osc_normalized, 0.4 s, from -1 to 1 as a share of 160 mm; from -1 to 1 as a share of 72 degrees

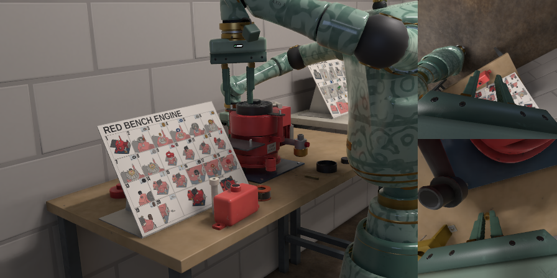R 499 -392 816, 0 0 -100, 66 75 0, 12. L 468 399 1111, 1 -1 -100, 100 10 0, 34. Base. Camera 458 1359 1263, 8 -97 -24, -100 -7 -5

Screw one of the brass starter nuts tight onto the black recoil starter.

[-0.019, 0.030, 0.574, -0.004, -0.003, 0.188, 1.00, 0.000, 0.000, 0.000, 0.000, 0.000, 0.000, 0.37, 0.000, 0.000, 0.000]
